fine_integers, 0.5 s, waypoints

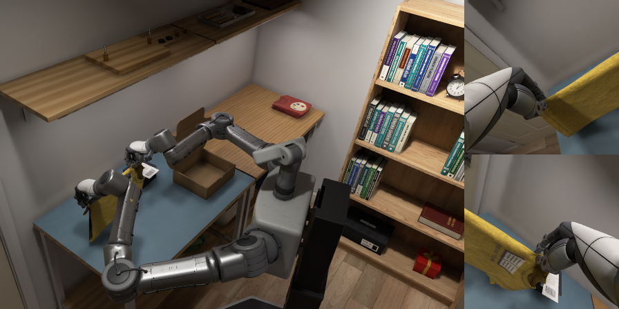R 701 -142 1016, 17 -3 -99, 97 -17 17, 0, tips 19 51 131, 28 63 135, 6 61 135, -11 57 131. L 743 118 1015, 17 -3 -98, -97 16 -17, 0, tips 19 -50 131, 21 -64 136, 6 -60 135, -11 -55 131. Base. Camera -13 1072 2161, 19 -78 -60, -95 -31 10
70106,-14217,101619,22991,19410,1676,0,1889,5074,13063,2785,6276,13497,627,6143,13498,-1084,5728,13123,74342,11835,101491,-19606,23021,-2065,0,1878,-5034,13111,2073,-6416,13595,576,-5953,13500,-1107,-5529,13117,0,0,0

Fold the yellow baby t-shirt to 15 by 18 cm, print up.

65834,-13477,97145,22850,19307,1888,0,2187,7561,11663,2184,4337,12619,578,5107,12992,-1087,5767,13125,70141,12602,97012,-19528,22928,-2221,0,2168,-7661,11691,2125,-3962,12532,570,-4949,12999,-1107,-5569,13118,1,5,3
